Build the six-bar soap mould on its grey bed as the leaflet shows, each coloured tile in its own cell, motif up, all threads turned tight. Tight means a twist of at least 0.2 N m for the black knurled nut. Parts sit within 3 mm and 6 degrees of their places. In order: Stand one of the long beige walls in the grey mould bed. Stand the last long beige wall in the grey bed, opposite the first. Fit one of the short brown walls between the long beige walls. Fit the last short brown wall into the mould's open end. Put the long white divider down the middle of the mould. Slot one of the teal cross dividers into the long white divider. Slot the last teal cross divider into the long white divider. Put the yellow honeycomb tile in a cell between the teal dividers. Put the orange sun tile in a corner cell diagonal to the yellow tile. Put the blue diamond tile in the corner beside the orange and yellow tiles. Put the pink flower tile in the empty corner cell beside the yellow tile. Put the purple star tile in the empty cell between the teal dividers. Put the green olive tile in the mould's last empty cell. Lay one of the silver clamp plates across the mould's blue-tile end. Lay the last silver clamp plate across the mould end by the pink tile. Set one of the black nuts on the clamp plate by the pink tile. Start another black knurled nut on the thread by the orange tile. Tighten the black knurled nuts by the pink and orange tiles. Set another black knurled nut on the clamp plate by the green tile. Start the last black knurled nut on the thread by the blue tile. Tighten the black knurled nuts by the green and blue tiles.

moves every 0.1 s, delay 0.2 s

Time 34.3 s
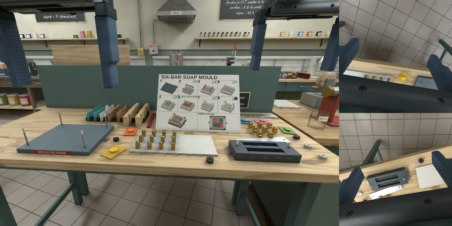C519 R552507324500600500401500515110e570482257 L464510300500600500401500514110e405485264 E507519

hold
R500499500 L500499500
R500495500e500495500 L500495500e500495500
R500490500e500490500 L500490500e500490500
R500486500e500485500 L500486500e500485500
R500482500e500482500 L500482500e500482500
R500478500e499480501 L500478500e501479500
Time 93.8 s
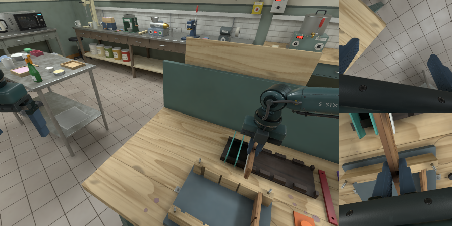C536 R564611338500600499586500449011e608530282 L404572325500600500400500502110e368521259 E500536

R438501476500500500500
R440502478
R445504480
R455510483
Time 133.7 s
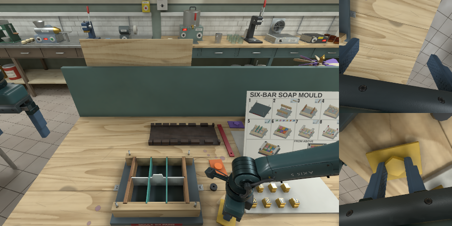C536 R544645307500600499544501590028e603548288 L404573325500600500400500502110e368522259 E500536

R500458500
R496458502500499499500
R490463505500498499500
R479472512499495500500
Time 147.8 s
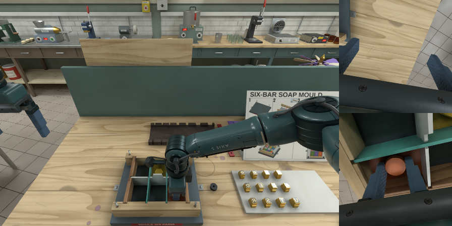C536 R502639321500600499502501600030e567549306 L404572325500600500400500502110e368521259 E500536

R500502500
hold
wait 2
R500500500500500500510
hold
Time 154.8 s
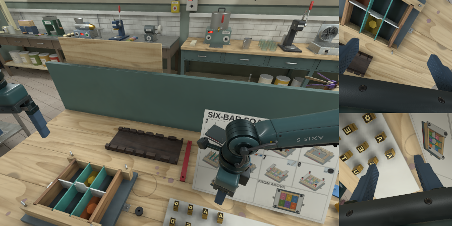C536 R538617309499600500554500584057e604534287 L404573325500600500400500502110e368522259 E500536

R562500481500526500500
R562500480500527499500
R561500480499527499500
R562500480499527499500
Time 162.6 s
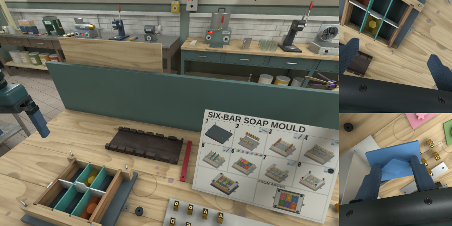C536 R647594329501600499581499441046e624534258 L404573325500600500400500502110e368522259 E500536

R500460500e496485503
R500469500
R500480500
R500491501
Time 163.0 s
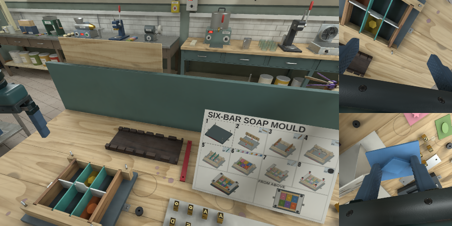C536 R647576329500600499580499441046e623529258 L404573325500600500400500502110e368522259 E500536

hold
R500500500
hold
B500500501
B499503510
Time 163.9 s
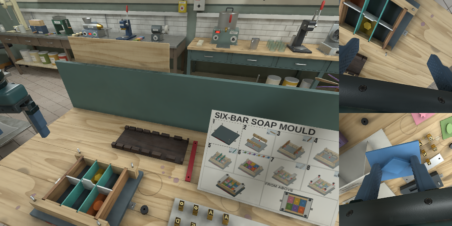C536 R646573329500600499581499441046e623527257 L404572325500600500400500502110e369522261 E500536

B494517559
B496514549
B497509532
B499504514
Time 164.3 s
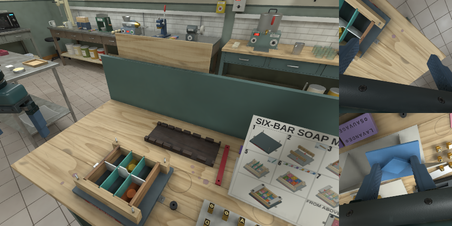C536 R647572329501600499581499441046e625527257 L404573325500600500400500502110e370522261 E500536

hold
hold
hold
hold
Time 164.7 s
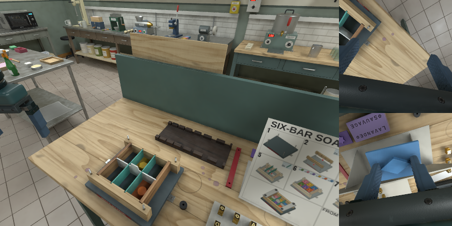C536 R647573329500600499580499441046e622527259 L404573325500600501400500502110e368522259 E500536

hold
hold
hold
R493498500500498500500
R485497501500496500500
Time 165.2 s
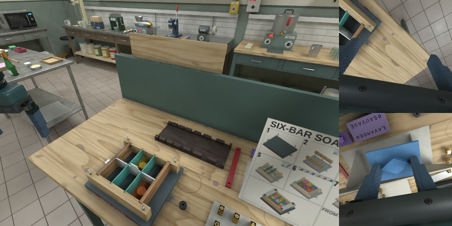C536 R647572329500600499581499441046e623527259 L404573325500600500400500502110e368522259 E500536

R473498502500492500500
R462500503500489500500
R450500503500485500500
R441500504500483501500
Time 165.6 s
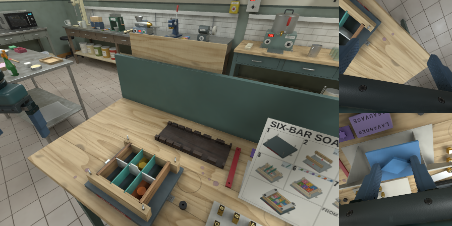C536 R640572330501600499584499446046e623527258 L404573325500600500400500502110e368522259 E500536

R436500504500481501500
R434501504500481501500e494491511
R434501504500481501500
R435500504499481501500
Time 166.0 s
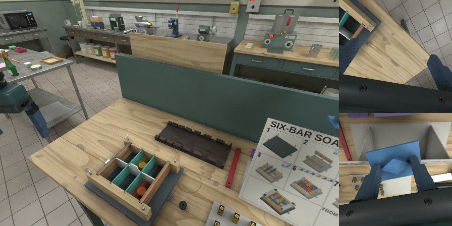C536 R616572332501600499595499468046e623527258 L404573325500600500400500502110e368522259 E500536

R435501505499481500500
R435500505500481500500
R434500505500481501500e478488527
R435500504500481501500e474487529
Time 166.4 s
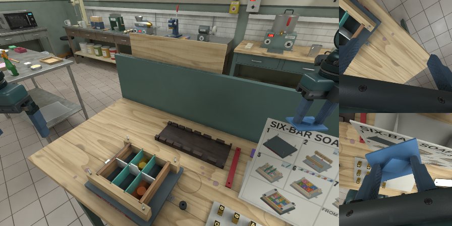C536 R588572334501600499600499496046e618522266 L404573325500600500400500502110e368522259 E500536

R436501504500481501500e471489530
R435501505500481501500e467491530
R435500505500481501500
R436500505500481500500
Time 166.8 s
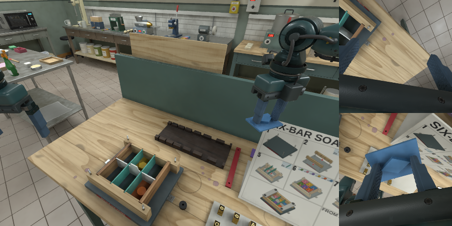C536 R560573337501600499597500525046e607517279 L404573325500600500400500502110e368522259 E500536

R435500504501481500500
R436500505501482501500
R436500505500482501500
R436501504500481501500e447499519
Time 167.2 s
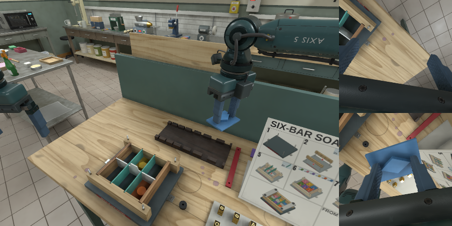C536 R532572339501600499586500551046e590515292 L404572325500600500400500502110e368521259 E500536

R436502504501481501500
R439503504501482500500
R448510504500485500500
R458517504500488501500
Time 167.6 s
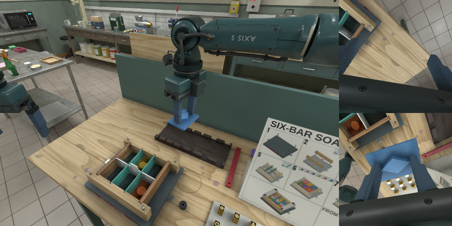C536 R504573342500600499569501573046e567515301 L404572325500600500400500502110e368521259 E500536

R473528503501492501500
R485537502501495500500
R494544501
R498547501
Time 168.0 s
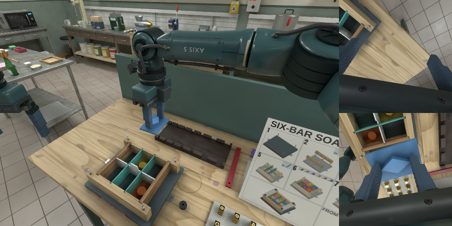C536 R486580343500600499554501584046e550521305 L404573325500600500400500502110e368521259 E500536

R500549500
R501549500
R500548500500500501500
R500547500
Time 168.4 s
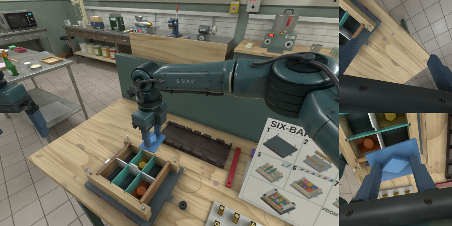C536 R484600344500600500552500585046e548531307 L404572325500600500400500502110e368522259 E500536

R500541500
R500533500
R500523500
R500515501
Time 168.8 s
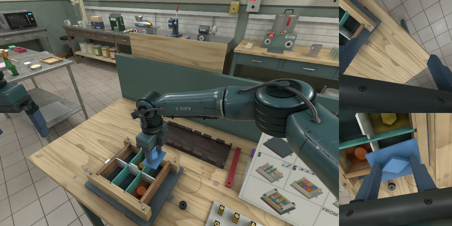C536 R484620343500600499552501585046e546542307 L404572325500600500400500502110e368522259 E500536

R500507501
hold
hold
hold
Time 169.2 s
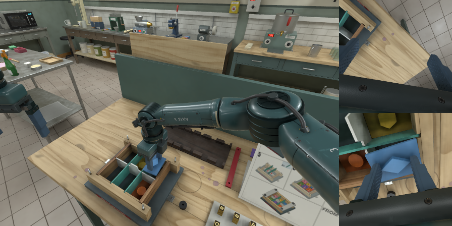C536 R484627343500600499552501585046e545547307 L404573325500600500400500502110e368522259 E500536

hold
R500500500500501500500
R500500500500502500500
R500500500500503499500
R500500499500504499500
R500501499500505499500
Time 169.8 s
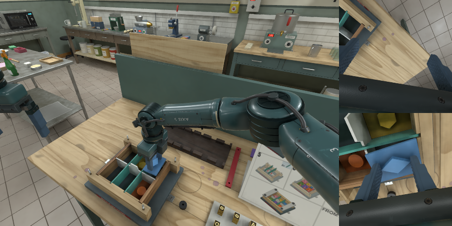C536 R484627343500600500553501585046e545546307 L404572325500600500400500502110e368522259 E500536

R500501500500505500500
R500503500500503500500
R499505500
R499507500
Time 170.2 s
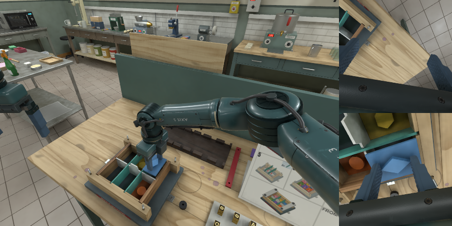C536 R484628343501600500559500581046e544547307 L404572325500600500400500502110e368522259 E500536

R500507500
R501506500
R500504500
R500502500
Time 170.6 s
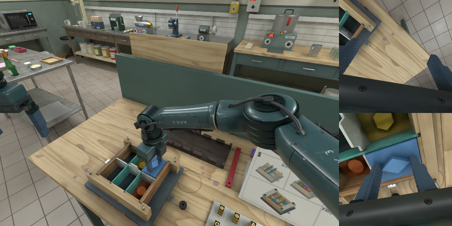C536 R484630343501600500560500580046e543548307 L404573325500600500400500502110e368522259 E500536

hold
R500500500500501500500
hold
hold
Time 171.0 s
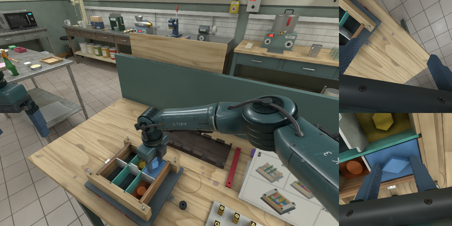C536 R484631343501600500560500580046e543549307 L404573325500600500400500502110e368522259 E500536

R500503500
R500508500
R500514500
R500518500
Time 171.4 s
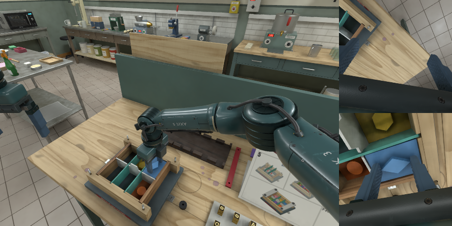C536 R484632343501600499560500580046e543549307 L404572325500600500400500502110e368522259 E500536

R500518500
R500515500
R500511500
R500506500
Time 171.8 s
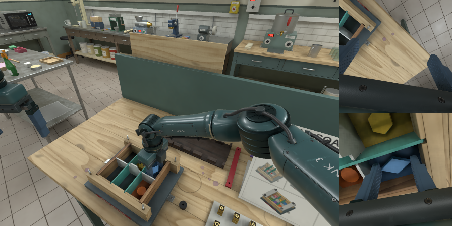C536 R484639343501600499560500580046e541554306 L404572325500600500400500502110e368522259 E500536

hold
hold
R500501500500500500510
R500501500500500500504
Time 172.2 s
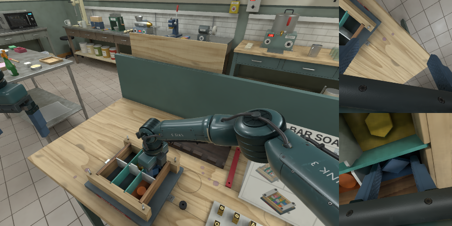C536 R484642343501600500560500580046e541556306 L404572325500600500400500502110e368522259 E500536

R500497500
R501490500
R500479500e504483503
R500468500
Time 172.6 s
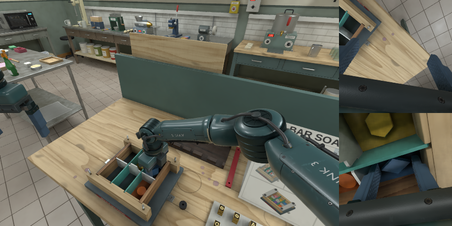C536 R484641343501600500560500580050e541555306 L404573325500600500400500502110e368522259 E500536

R500461498
R500459496
R500465488
R500476477
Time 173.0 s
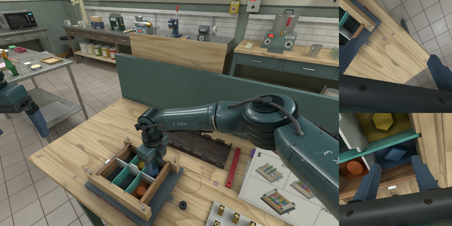C536 R484629343500600500560500580050e544547307 L404573325500600500400500502110e368522259 E500536

R501487473
R501495476
R500500484
R500501493
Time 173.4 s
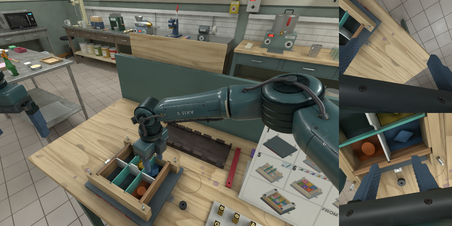C536 R484618335500600500560500580050e549538308 L404573325500600500400500502110e368522259 E500536

hold
hold
B500498498
B499494494
